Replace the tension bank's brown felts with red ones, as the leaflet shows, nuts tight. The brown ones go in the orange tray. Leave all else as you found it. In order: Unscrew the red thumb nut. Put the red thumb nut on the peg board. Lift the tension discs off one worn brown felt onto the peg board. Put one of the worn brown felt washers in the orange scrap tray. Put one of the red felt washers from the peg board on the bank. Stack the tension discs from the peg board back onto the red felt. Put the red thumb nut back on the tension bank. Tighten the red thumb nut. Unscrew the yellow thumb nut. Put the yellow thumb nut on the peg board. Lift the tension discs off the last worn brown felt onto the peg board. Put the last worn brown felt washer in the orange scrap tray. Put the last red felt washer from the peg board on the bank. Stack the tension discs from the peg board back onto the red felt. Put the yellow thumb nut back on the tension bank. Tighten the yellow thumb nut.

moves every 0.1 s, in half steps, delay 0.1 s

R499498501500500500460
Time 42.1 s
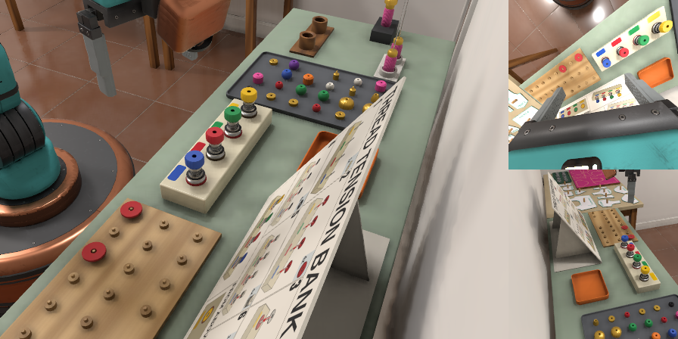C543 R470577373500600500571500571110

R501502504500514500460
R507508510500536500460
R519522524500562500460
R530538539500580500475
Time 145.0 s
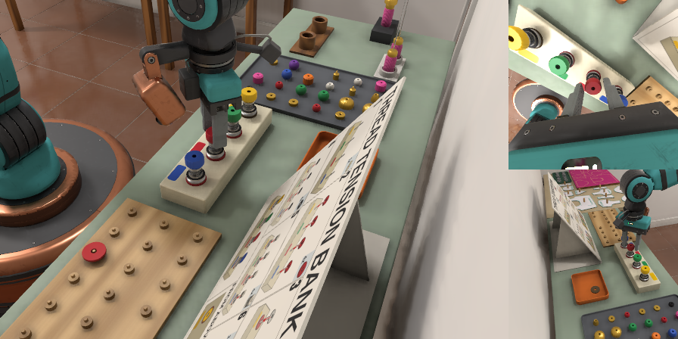C543 R487617393500600500552500415037

R497498501500368500500
R499498501500366500500
R498498501499364498500
R498498501499364498500
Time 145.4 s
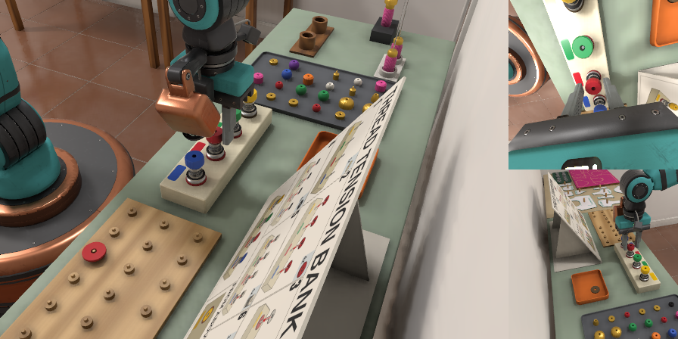C543 R487617393499600500597501476037

R498498500500364498500
R498496500500366500500
R498498500500366500500
R497498501500366500500
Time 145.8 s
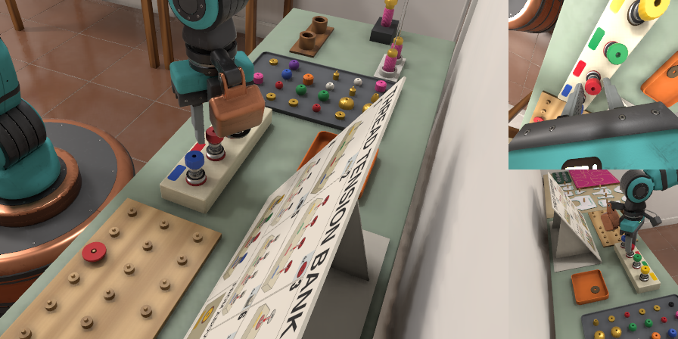C543 R487617393500600500590500544037

R497498501501364498500
R497496500501364499500
R497496500500366500500
R498498501500366500500
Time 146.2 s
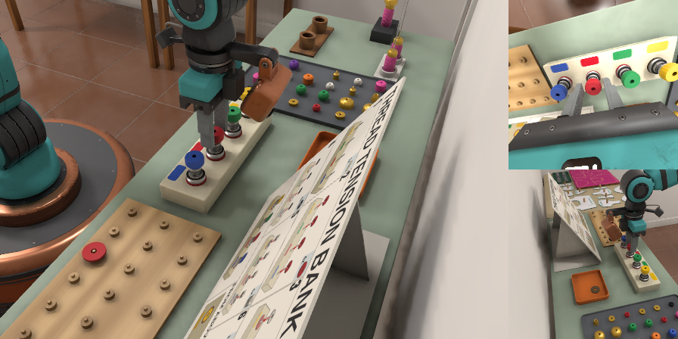C543 R487617393500600500531500595037

R498498500500366500500
R498498500502364500500
R498498500500364500500
R497498501500364500500
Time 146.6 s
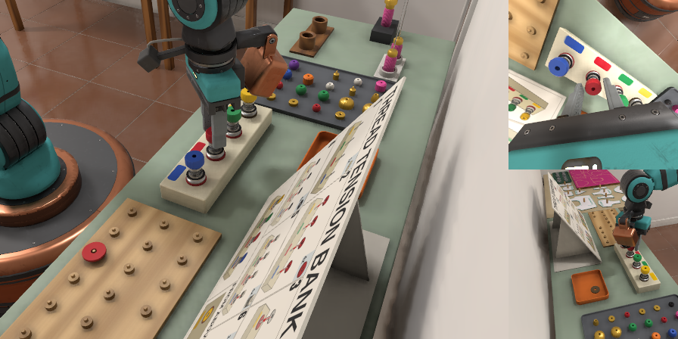C543 R487617393500600500445500584037

R499498502500366500500
R499498501500366500500
R500498500500366500500
R498498501500364500500
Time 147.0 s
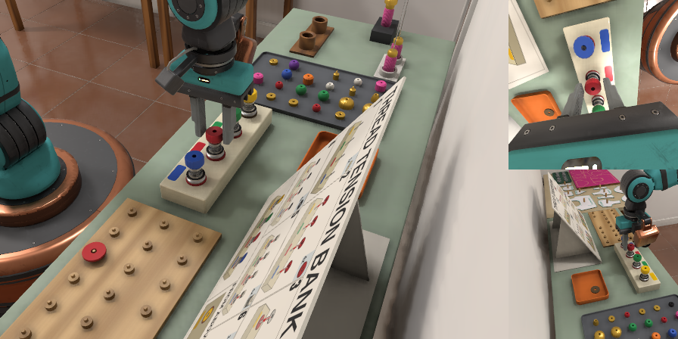C543 R487617393500600500404500529037

R498496500500364500500
R498496500500366502500
R498498500500374500500
R497498501500410500500
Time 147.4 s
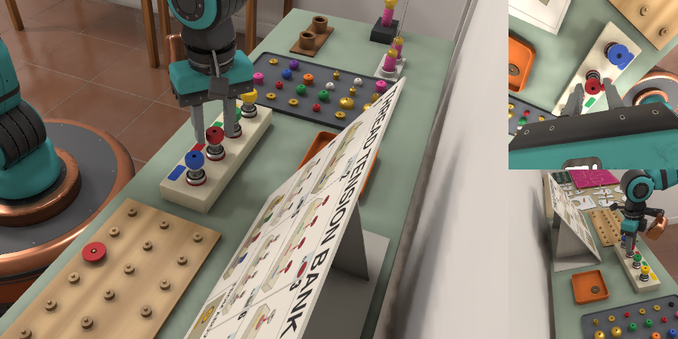C543 R487617393500600500417500445037

R497498501500452500500
hold
R499498501500498500485
R499498501500500500500
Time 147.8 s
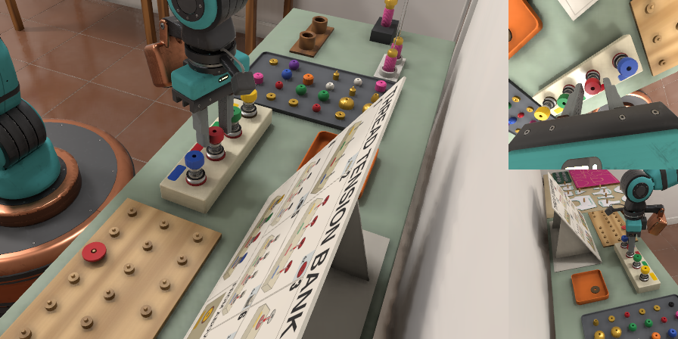C543 R487617393500600500430500428037

hold
hold
R497498500500508500500
R497498500500544500493
R497498500500588500504
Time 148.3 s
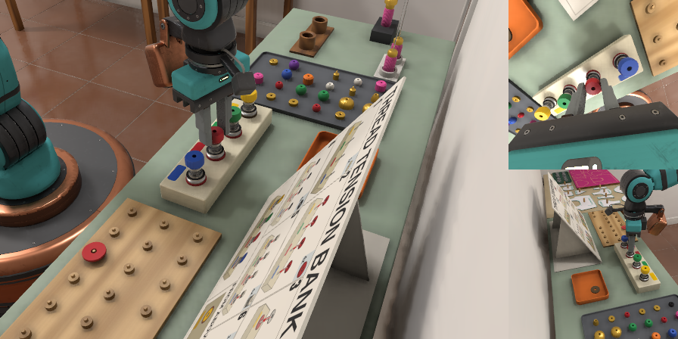C543 R487617393500600500429500430028

R497498500500620500500
R497498501500632500500
R497498501500634500500
R498498500500636500500
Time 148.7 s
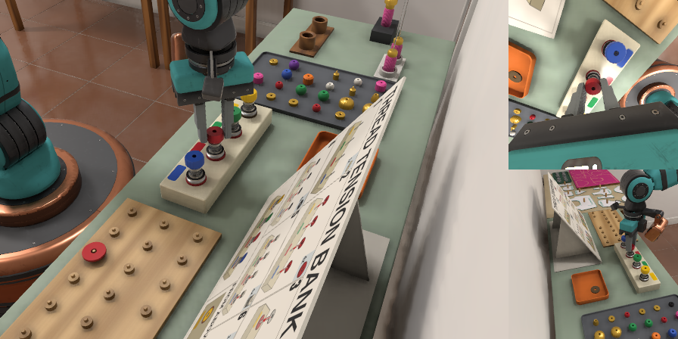C543 R487617393500600500401500489028

R498498500500636500500
R498498500500636500500
R497498499500634500500
R497498499500634500500
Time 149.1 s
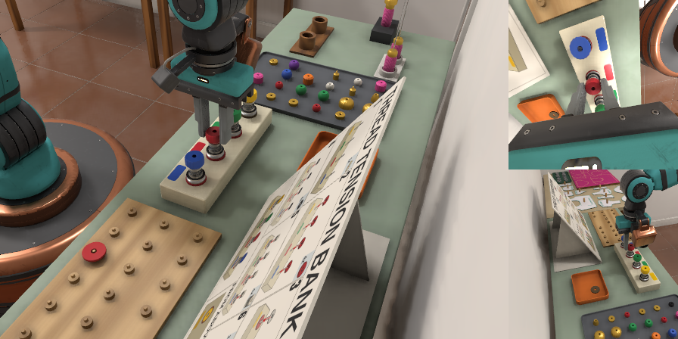C543 R487617393500600500417500555028

R497498500500634500500
R497498501500636500500
R497498501500636500500
R498498502500636500500
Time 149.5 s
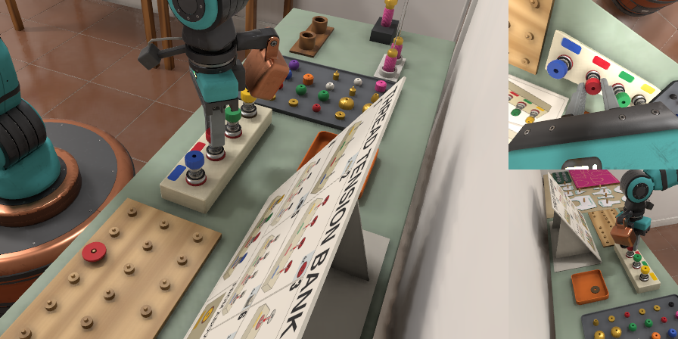C543 R487618393500600500491500600028

R496498500500634500500
R496498501500634500500
R496498502500634500500
R497498499500636500500
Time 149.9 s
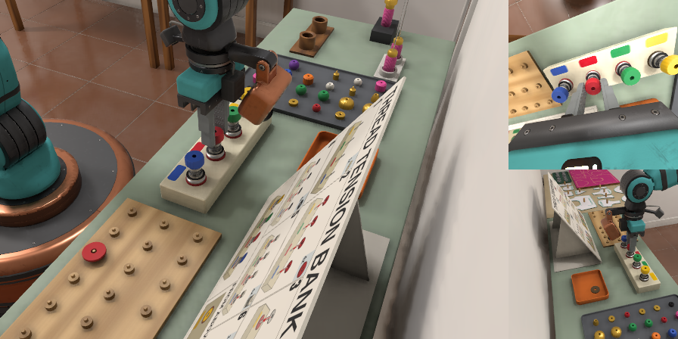C543 R487618393500600500557500582028

R497498500500636500500
R497498501500636500500
R497498501500634500500
R498498502500634500500
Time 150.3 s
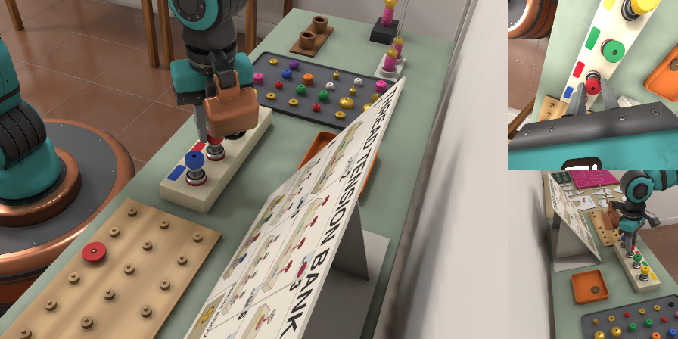C543 R487618393500600500599500517028

R498498500500634500500
R498498500500636500500
R498498501500636500500
R498498501500628500500
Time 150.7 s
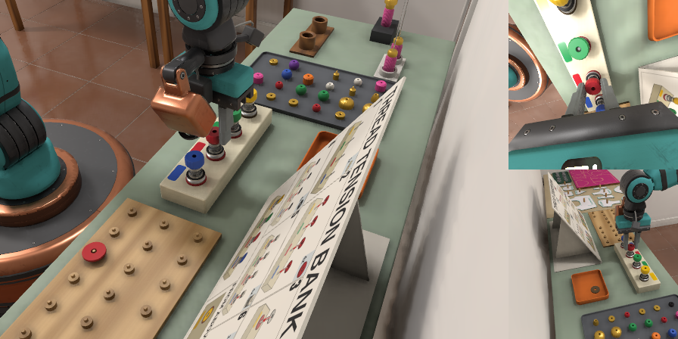C543 R487618393500600500575500434028

R497498500500592500500
hold
hold
hold
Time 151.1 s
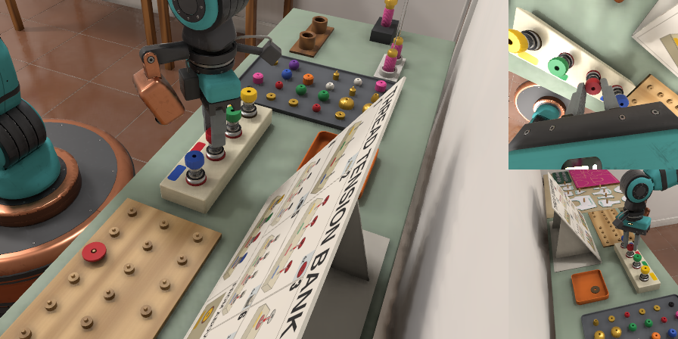C543 R487618393500600500535500406028

hold
R497498501500500500514
R497498501500500500509
hold
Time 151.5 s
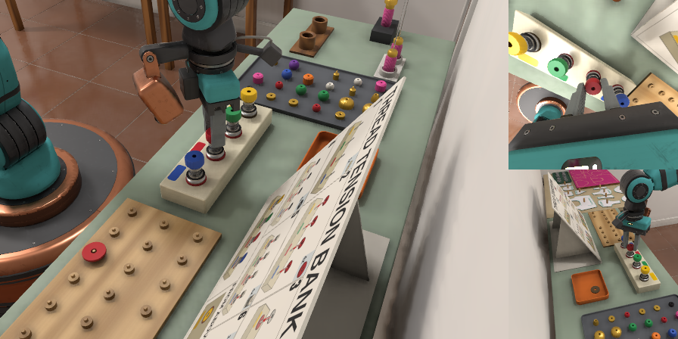C543 R487618393500600500534500406040

hold
R498498499500476500500
R498498499500434500500
R498498499500394500500
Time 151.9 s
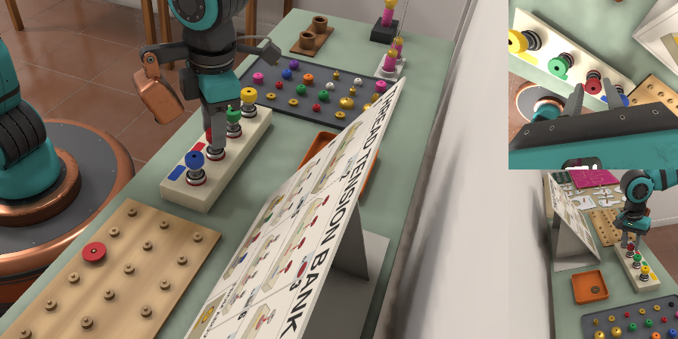C543 R487618393500600500545500411037

R499496502500372500500
R499496502500366500500
R499496501500364500500
R498498501502364499500
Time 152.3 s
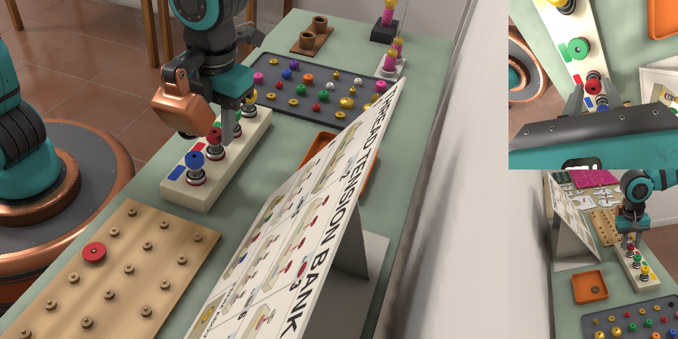C543 R487618393499600500594501467037

R498498501501366497500
R498498500500366498500
R498498500500366498500
R498498501500364500500
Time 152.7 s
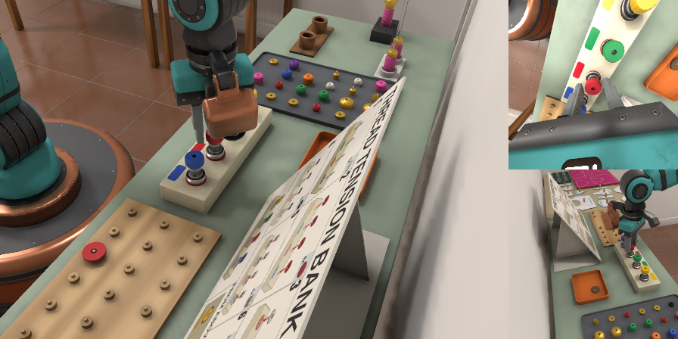C543 R487618393500600500594500535037

R497498501500364500500
R497498500500364500500
R497496500502366499500
R498496501502366499500
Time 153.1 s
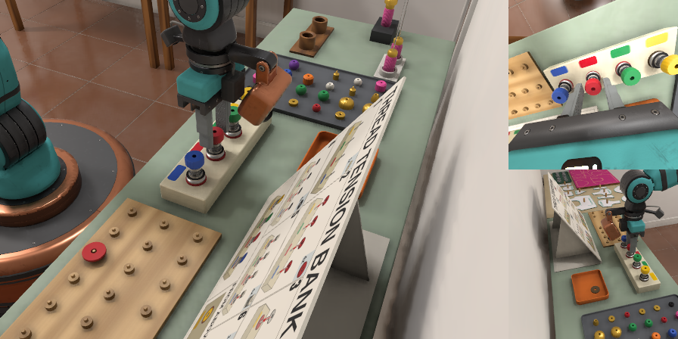C543 R487618393500600500531500595037

R498498501502366499500
R498498500500364500500
R498498500500364500500
R498498499500366500500
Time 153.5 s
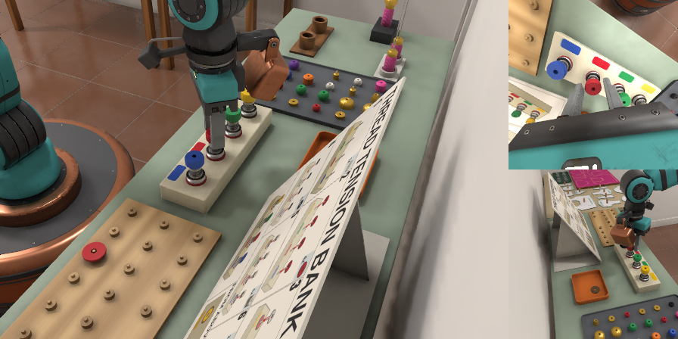C543 R487618393500600500463500593037

R497498501500366500500
R497498500500366500500
R498496501500364500500
R498496501502364499500
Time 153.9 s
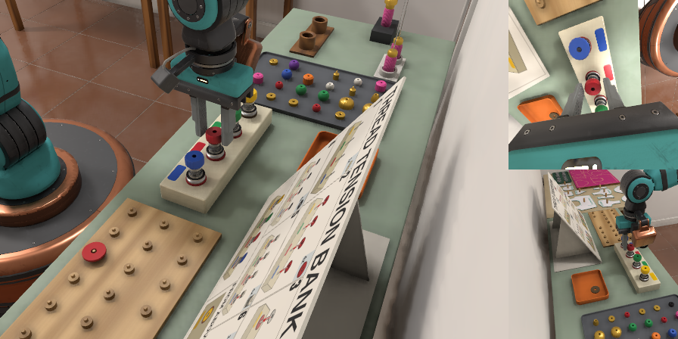C543 R487618393500600499408500539037

R498498501502364499500
R498498500500366500500
R498498500500366500500
R499498502500390500500
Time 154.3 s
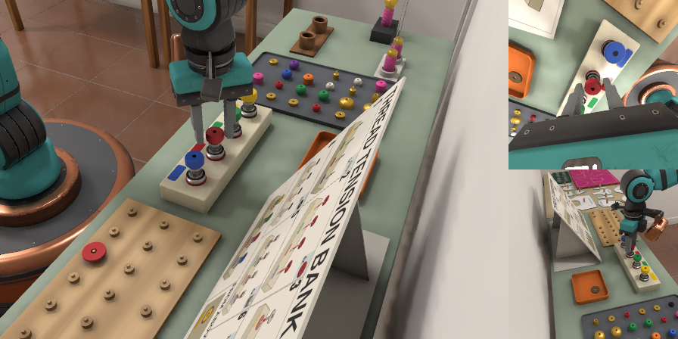C543 R487618393500600500408500461037

R499498502500430500500
hold
hold
R497496500499500501463
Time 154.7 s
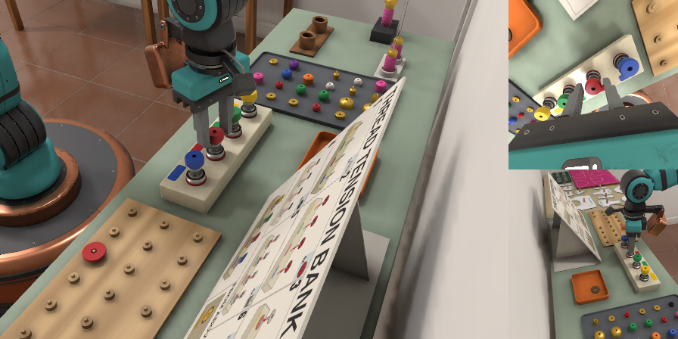C543 R487618393500600500431500428037

hold
hold
hold
R497498500500524500500
R497498500500564500500
